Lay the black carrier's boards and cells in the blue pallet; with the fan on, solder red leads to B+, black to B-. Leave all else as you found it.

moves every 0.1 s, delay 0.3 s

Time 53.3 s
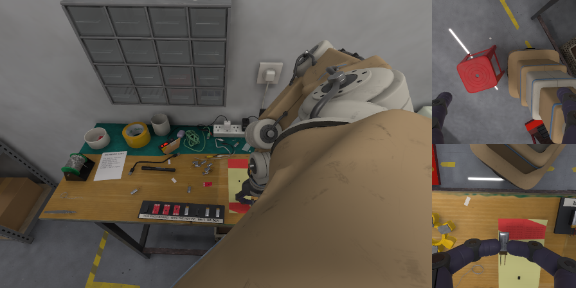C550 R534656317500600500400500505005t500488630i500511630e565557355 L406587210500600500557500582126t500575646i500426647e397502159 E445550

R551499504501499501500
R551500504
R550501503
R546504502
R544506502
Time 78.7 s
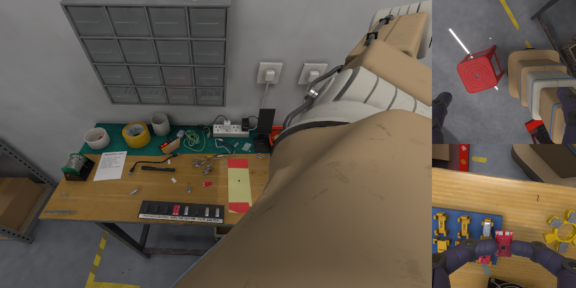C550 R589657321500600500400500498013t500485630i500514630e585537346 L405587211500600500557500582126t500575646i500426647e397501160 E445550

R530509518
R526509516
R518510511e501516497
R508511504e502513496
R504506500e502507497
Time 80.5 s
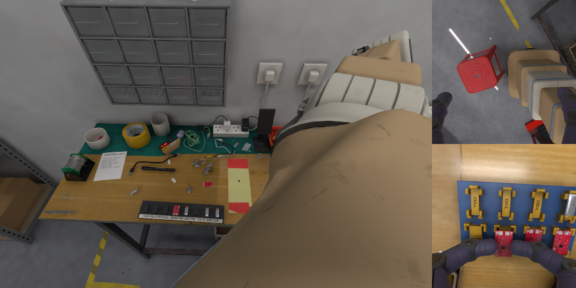C550 R612665333500600500400500503013t500485630i500514630e584549345 L405587211500600500557500582126t500575646i500426647e396502160 E445550

R500504499
R500504499
R500502499
R500500499
hold
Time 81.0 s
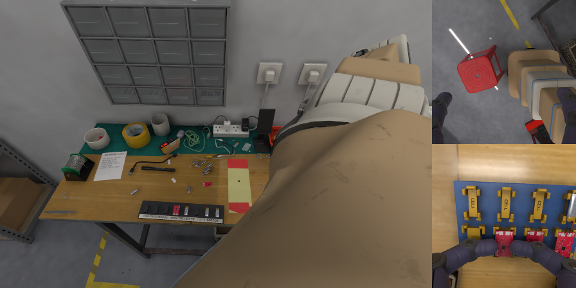C550 R612667333500600500400500504013t500485630i500514631e584551345 L405587211500600500557500582126t500575646i500426647e396502160 E445550

hold
Rt500501499i500498499
Rt500501500i500500501
Rt500498500i500502500
Rt500496500i500504500
hold
Rt500498500
hold
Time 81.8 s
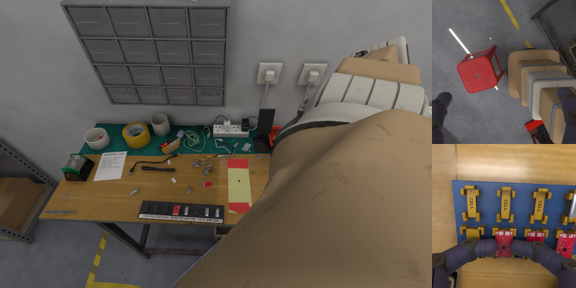C550 R612668333500600500400500504014t500484630i500515631e584551345 L405587211500600500557500582126t500575646i500426647e397502160 E445550

hold
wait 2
R500494499
R499485499
R496479495
R489479489
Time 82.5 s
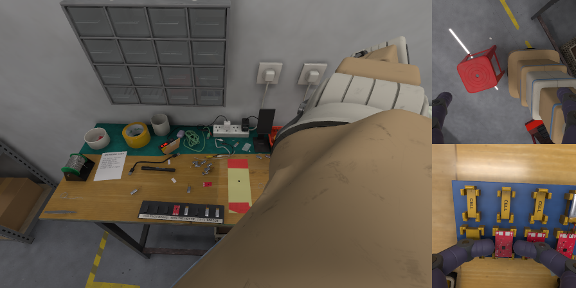C550 R612668333500600500400500504020t500481630i500518631e584551345 L405587211500600500557500582126t500575646i500426647e396502160 E445550

R478483481
R467487474
R459490473
R455493479
R451495486500501501500
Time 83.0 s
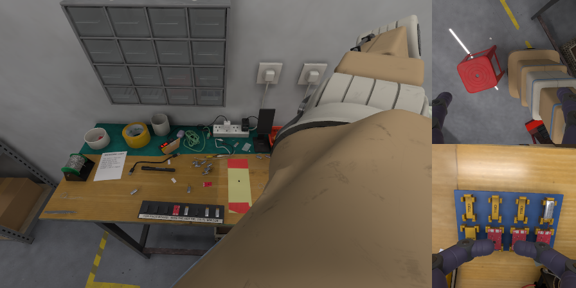C550 R607659329500600501400500504020t500481630i500518631e584542347 L405587211500600500557500582126t500575646i500426647e396502160 E445550

R448497492
R446498496
R446499497
R446500496499501500500
R446499496
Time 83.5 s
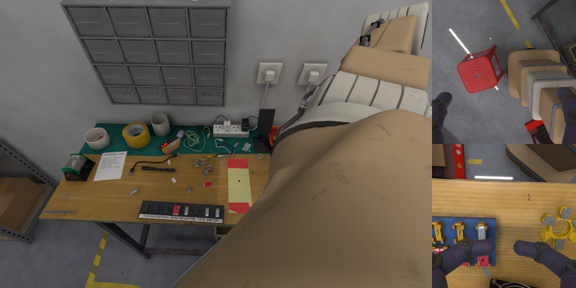C550 R582656319500600501400500505020t500481630i500518631e583538348 L405587211500600500557500582126t500575646i500426647e397501160 E445550

R447499497
R447499497
R447499497
R448499497e460545510
R448499497500501499500
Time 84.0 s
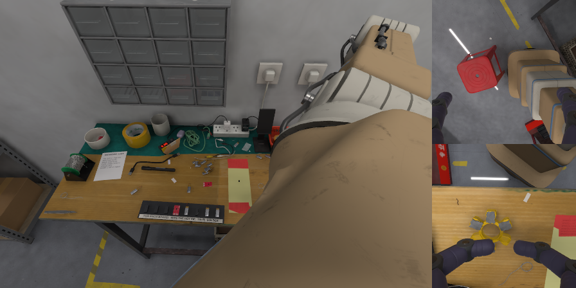C550 R552656318500600500400500506020t500481630i500518631e580545349 L405587211500600500557500582126t500575646i500426647e397501160 E445550

R448499498
R449500497e437528505
R449500497e434514505
R447500497500501499500e432503503
R449500497e436494500
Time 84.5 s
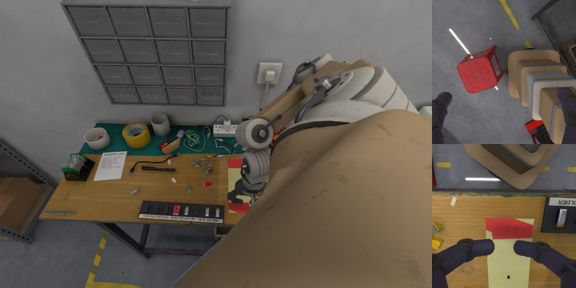C550 R520656317499600500400499506020t500481630i500518631e552569354 L406587211500600500557500582126t500575646i500426647e397501160 E445550

R450501497e441489497
R454504498e451490493
R457507498
R460509498
R469511498
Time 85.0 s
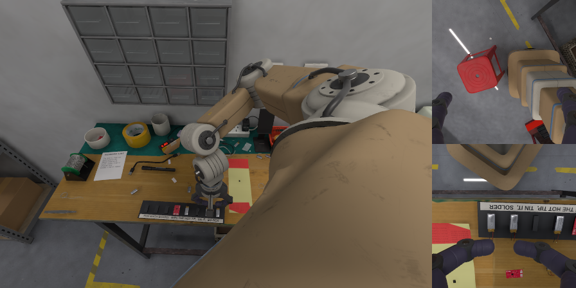C550 R495657316500600500400500507020t500481630i500518631e525567354 L406587210500600500557500582126t500575646i500426647e397501160 E445550

R482513498
R494511499
R500505500
hold
hold
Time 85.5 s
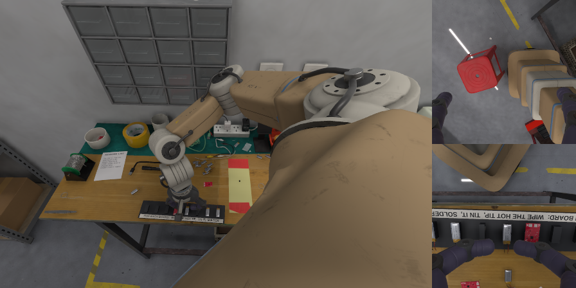C550 R476663315500600500400500507020t500481630i500518631e510569348 L406587210500600500557500582126t500575646i500426647e398501160 E445550

hold
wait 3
R501499501
hold
hold
hold
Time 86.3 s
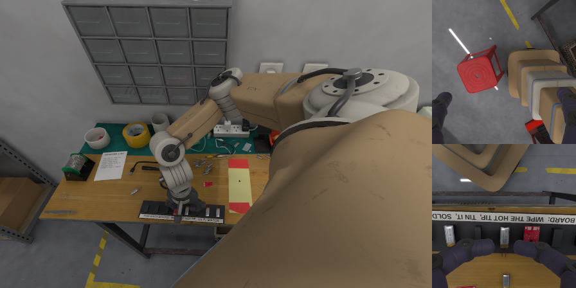C550 R476664315500600500400500507020t500481630i500518631e510570348 L406587210500600500557500582126t500575646i500426647e398501160 E445550

R501503499501501500500t500502500i500498499
R501507499t500504499i500495498
R500508499t500502500i500498499
R500507499t500502500i500497499
R501504499t500501501i500499501
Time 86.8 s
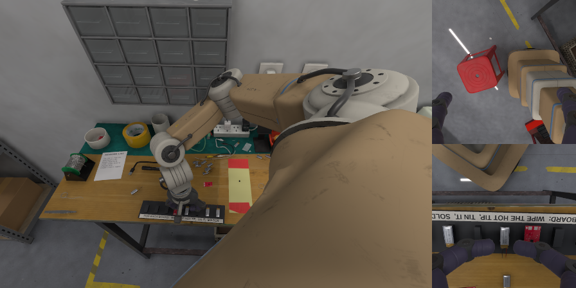C550 R476666315500600500400500508019t500482630i500518630e510570348 L406587210500600500557500582126t500575646i500426647e397501160 E445550

Rt500501500i500498500
Rt500499500i500501501
Rt500500501i500500501
Rt500504501i500496501
Rt500505500
Rt500505500i500495500
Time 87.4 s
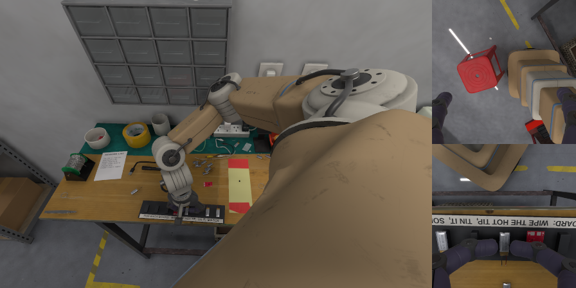C550 R476668315500600500400500508013t500485630i500514630e510572346 L406587210500600500557500582126t500575646i500426647e398501160 E445550

Rt500504500i500495500
Rt500500499i500498498
Rt500501498i500495497
hold
Rt500503498
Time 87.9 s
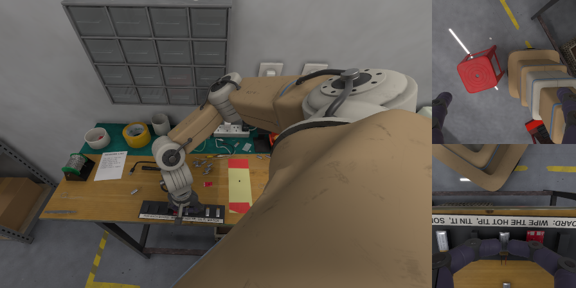C550 R476668315500600500400500508006t500489631i500511632e510572347 L406587210500600500557500582126t500575646i500426647e397501160 E445550

R501499500
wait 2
R501496500
R501493500
R501491500
R501491499
R501494499
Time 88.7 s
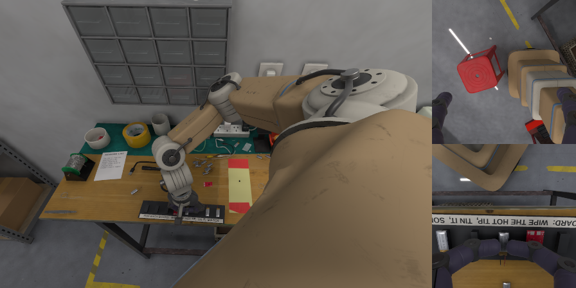C550 R476668315500600500400500508005t500488630i500510631e510572347 L406587210500600500557500582126t500575646i500426647e398501160 E445550

hold
hold
R509491499
R519483499
R530480500
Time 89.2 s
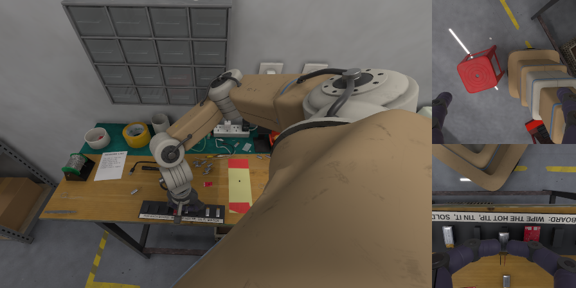C550 R476665315500600500400500508005t500488630i500510631e510570348 L406587210500600500557500582126t500575646i500426647e398501160 E445550

R538482501
R546487501e531491514
R552493502e537493513
R555497502500499499500e545495512
R556499502e551496508
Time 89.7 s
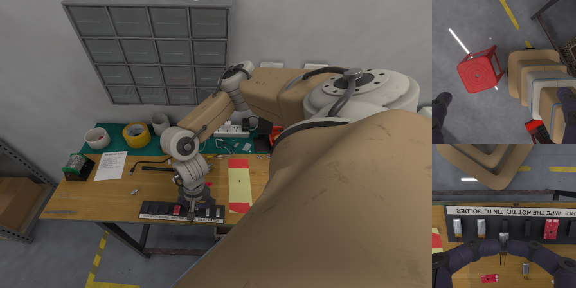C550 R487658315499600501400499508005t500488630i500510631e519567353 L406587210500600500557500582126t500575646i500426647e398501159 E445550

R555499502e555492505
R555500502499499500500e561485501
R555499502
R555499502
R556499502500499500500
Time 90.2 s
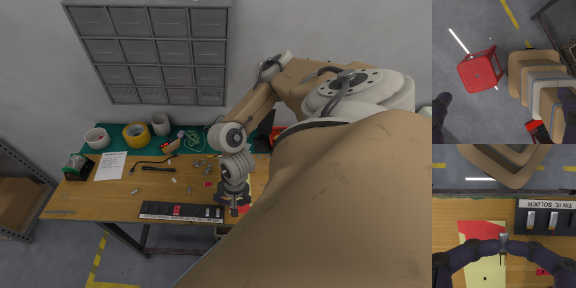C550 R516656317500600500400500507005t500488630i500510631e544564357 L406587210500600500557500582126t500575646i500426647e397501159 E445550

R554499502
R554499502
R554498503500499501500
R554498504
R555499503500499501500
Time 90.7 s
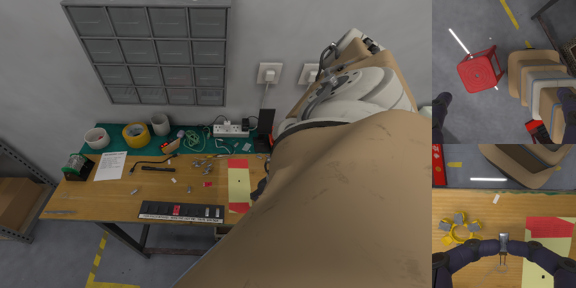C550 R546656318501600500400501506005t500488630i500510631e576549351 L406587211500600500557500582126t500575646i500426647e397501160 E445550

R554500502
R554501502501499500500
R550503502e498507503
R545506502e495514504
R542508501500500501500
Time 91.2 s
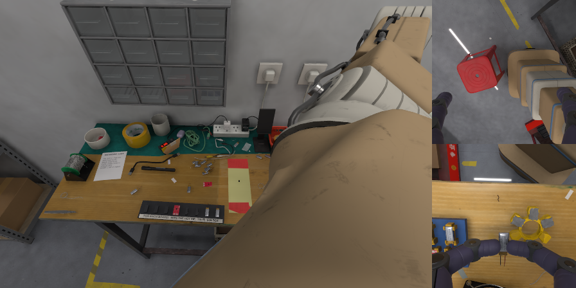C550 R575657320500600499400500505005t500488630i500510631e585536346 L405587211500600500557500582126t500575646i500426647e397501160 E445550

R539510500
R528513499
R515513499
R505507499
hold
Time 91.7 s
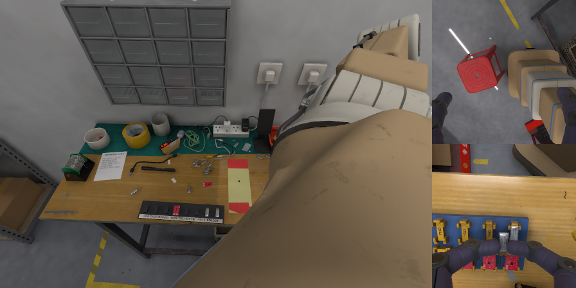C550 R599661321499600499400499504005t500488630i500510631e584544346 L405587211500600500557500582126t500575646i500426647e397502160 E445550

R500499499
hold
hold
hold
hold
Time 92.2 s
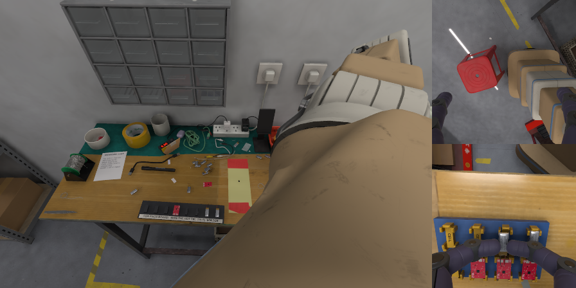C550 R603665321500600500400500504005t500488630i500510631e584549346 L405587211500600500557500582126t500575646i500426647e396502160 E445550

R500498498
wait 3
R500502499
R499504499501500500500
R499504499
R500504499
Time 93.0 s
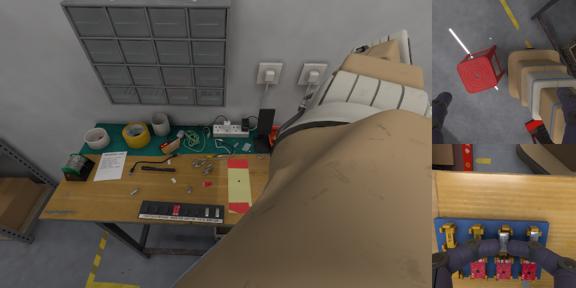C550 R603665321500600500400500504005t500488630i500510631e584549346 L405587211500600500557500582126t500575646i500426647e396502160 E445550

hold
hold
hold
Rt500501500i500497499
Rt500499500i500499500
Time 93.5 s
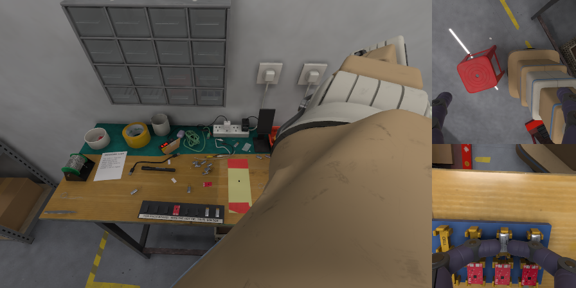C550 R603667321500600500400500504006t500489630i500511631e584551345 L405587211500600500557500582126t500575646i500426647e397502160 E445550

Rt500498500i500502500
Rt500497500i500503500
Ri500503500
hold
hold
Ri500501500
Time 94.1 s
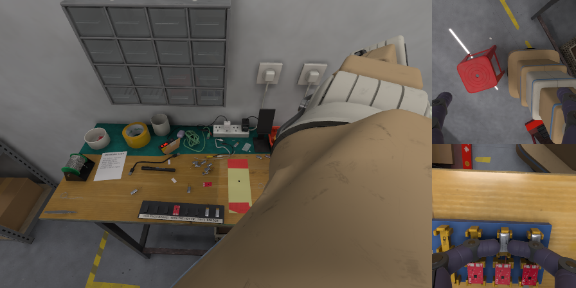C550 R603667321500600500400500504008t500487630i500512631e584551345 L405587211500600500557500582126t500575646i500426647e397502160 E445550

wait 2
R500493498
R499484498
R493479498
R482479498
R468483497
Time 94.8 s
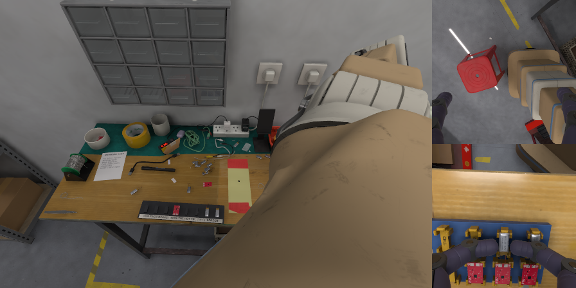C550 R603666321500600500400500504012t500485630i500514631e584550345 L405587211500600500557500582126t500575646i500426647e396502160 E445550

R455488495
R446492494
R444495495500501500500
R443498495
R444499494499501500500
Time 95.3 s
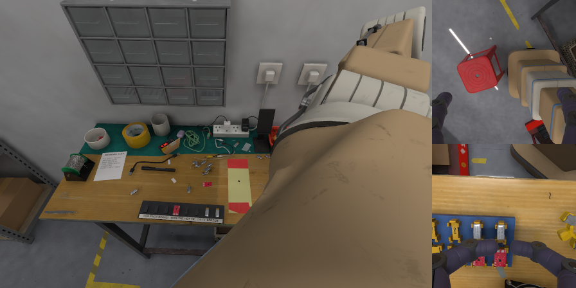C550 R590657320500600501400500504012t500485630i500514631e584539347 L405587211500600500557500582126t500575646i500426647e396502160 E445550

R443499494
R445499494
R446499494
R446499494
R445500495500501500500
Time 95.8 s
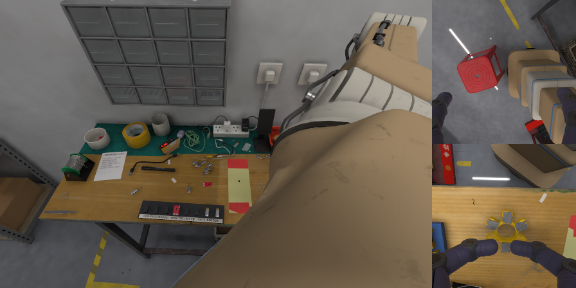C550 R559656318500600500400500505012t500485630i500514631e581542349 L405587211500600500557500582126t500575646i500426647e397502160 E445550

R445500496
R447501496
R452504496e438529503
R455508495e438516502
R458510496e446508499
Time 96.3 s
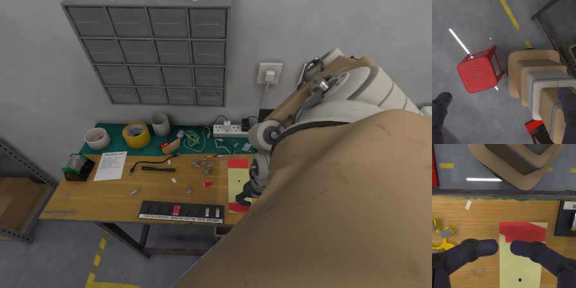C550 R528656315499600500400499506012t500485630i500514631e563564353 L405587211500600500557500582126t500575646i500426647e397501160 E445550

R466512497e462508496
R481514497
R493511498
R499505499
hold
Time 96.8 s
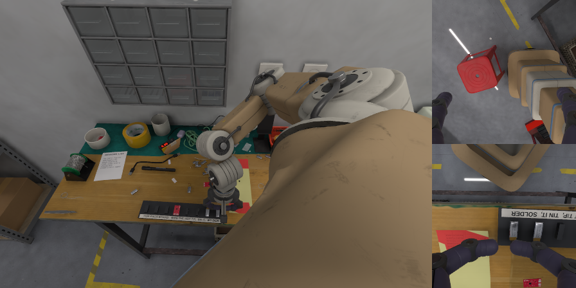C550 R505661314500600500400500506012t500485630i500514631e536573353 L406587211500600500557500582126t500575646i500426647e397501160 E445550

hold
hold
R500503500
R500507500
R500508500
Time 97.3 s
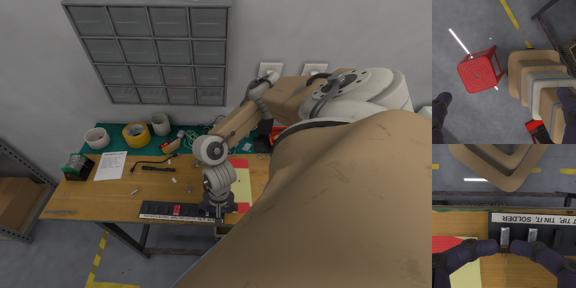C550 R503664313500600500400500506012t500485630i500514631e534575352 L406587211500600500557500582126t500575646i500426647e397501160 E445550

R500507499
R500504499
hold
R501499500
R501499500
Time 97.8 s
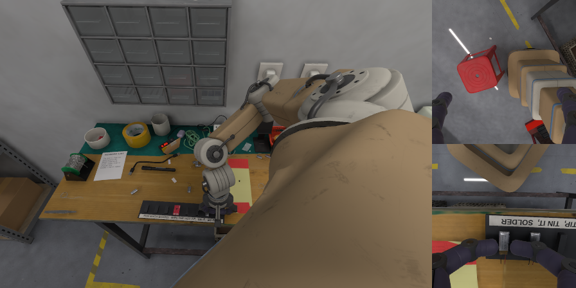C550 R502668313500600500400500506012t500485630i500514631e535576351 L406587210500600500557500582126t500575646i500426647e397501160 E445550

Rt500505500i500495500
hold
Ri500495500
Rt500499500i500499499
Rt500501499i500496498
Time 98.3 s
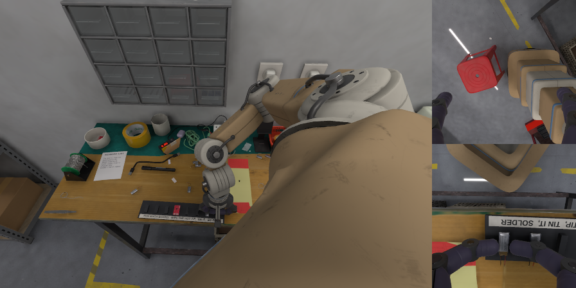C550 R502668314500600500400500506008t500488630i500513631e535576351 L406587210500600500557500582126t500575646i500426647e397501160 E445550

Rt500501498i500496497
Rt500502499i500496498
hold
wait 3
R501496499
R501493499
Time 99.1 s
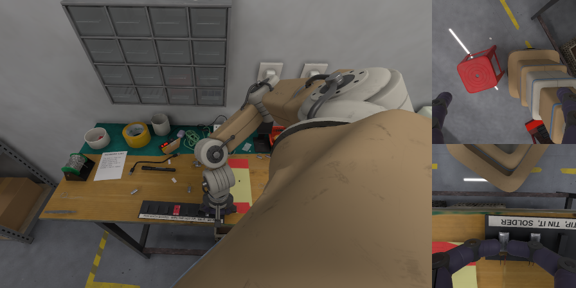C550 R502668314500600500400500506006t500488630i500511630e535576351 L406587211500600500557500582126t500575646i500426647e397501160 E445550

R500491500
R500491500
R501494499
hold
hold
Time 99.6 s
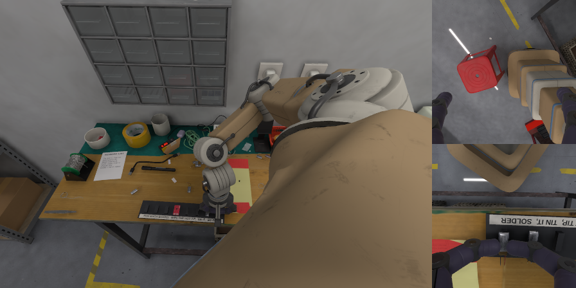C550 R502666314500600500400500506006t500488630i500510630e535575351 L406587211500600500557500582126t500575646i500426647e397501160 E445550

hold
R509491500
R518484499
R527482499
R535482501
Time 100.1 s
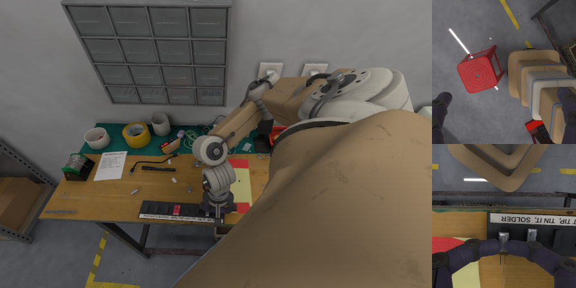C550 R503664313500600500400500506006t500488630i500510630e534575352 L406587210500600500557500582126t500575646i500426647e397501160 E445550

R544486502
R549493502500499500500
R551497502
R552498503
R552499503
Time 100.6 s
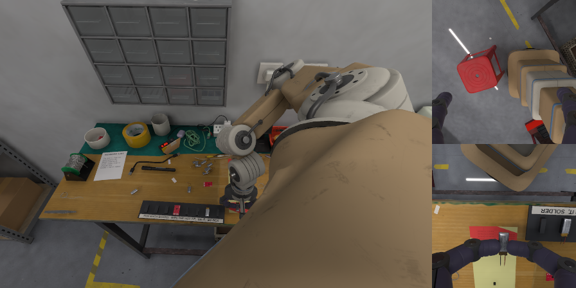C550 R521656314500600500400500506006t500488630i500510630e548569355 L406587210500600500557500582126t500575646i500426647e397501159 E445550

R552499504
R553499505
R552499505500499501500
R552498504
R552498504
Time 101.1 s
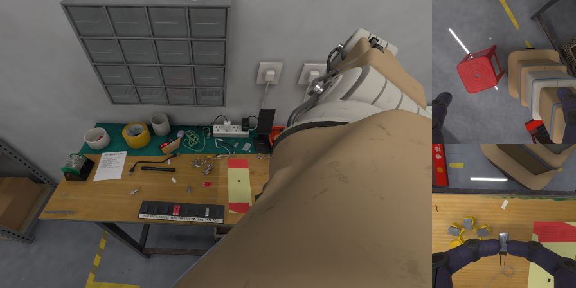C550 R549656316501600500400501505006t500488630i500510630e577550351 L405587211500600500557500582126t500575646i500426647e397501160 E445550

R553499504
R553499504
R551500503500499500500
R550502503
R547504502t500503498i500497499
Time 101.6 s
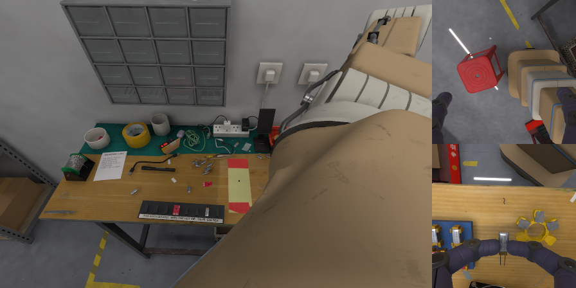C550 R580656319500600500400500504006t500488630i500510630e583537347 L405587211500600500557500582126t500575646i500426647e397501160 E445550

R544506501
R541509501
R537510501
R525511500
R513512499
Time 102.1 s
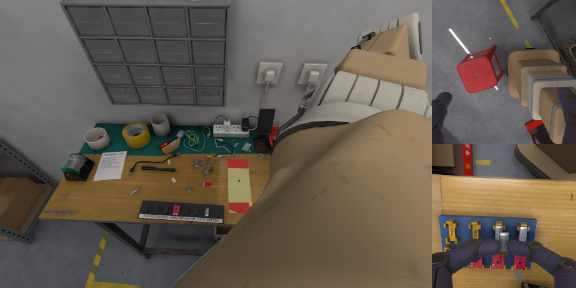C550 R603659320500600499400500503005t500489630i500511631e584542346 L405587211500600500557500582126t500575646i500426647e397501160 E445550

R504508499
hold
hold
hold
R499501499501500500500
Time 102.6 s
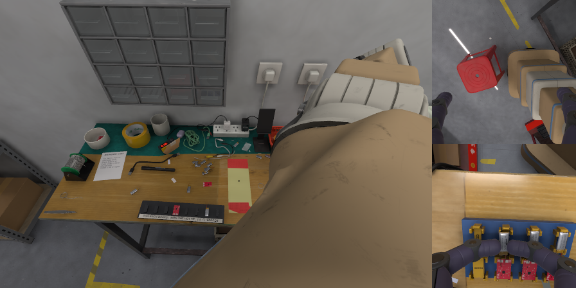C550 R612664321500600499400500504005t500489630i500511631e585553344 L405587211500600500557500582126t500575646i500426647e396501160 E445550

R499503499
R499504499
R500503498
R500502498
Ri500495498
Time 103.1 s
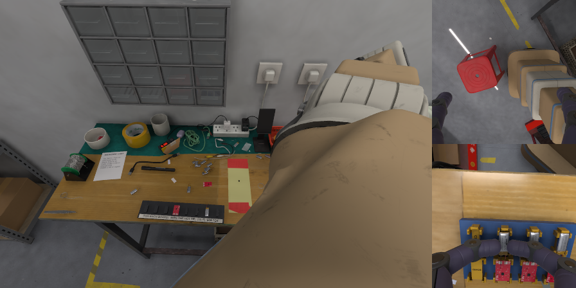C550 R612666321500600500400500504005t500489630i500511631e585553344 L405587211500600500557500582126t500575646i500426647e397501160 E445550

R500499499501501500500
hold
hold
Rt500502499i500496498
Rt500501500i500499500
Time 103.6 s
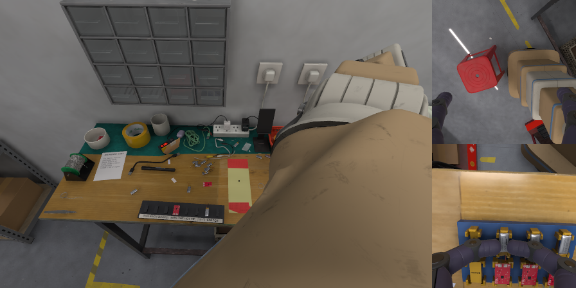C550 R612667321500600501400500504005t500489630i500511631e585555343 L405587211500600500557500582126t500575646i500426647e397501160 E445550

Rt500499500i500501500
Rt500497500i500504500
Rt500494500i500506500
Ri500506500
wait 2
Rt500499500
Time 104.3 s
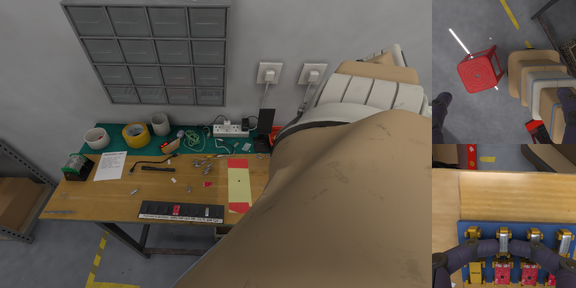C550 R612667321500600501400500504011t500486630i500513631e585555343 L405587211500600500557500582126t500575646i500426647e397501160 E445550

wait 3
R500497499
R500489499
R498480499
R489479497
R477481497
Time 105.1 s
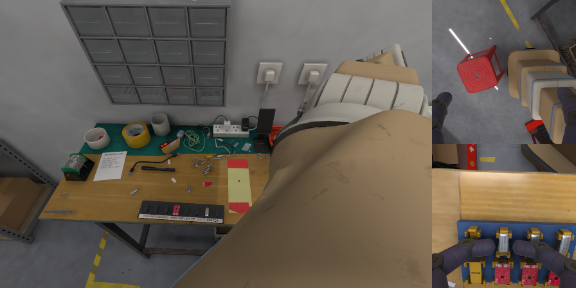C550 R611666321500600501400500504019t500482630i500517631e585555343 L405587211500600500557500582126t500575646i500426647e397501160 E445550

R463486496
R451490496
R446494496
R445496497
R445498497
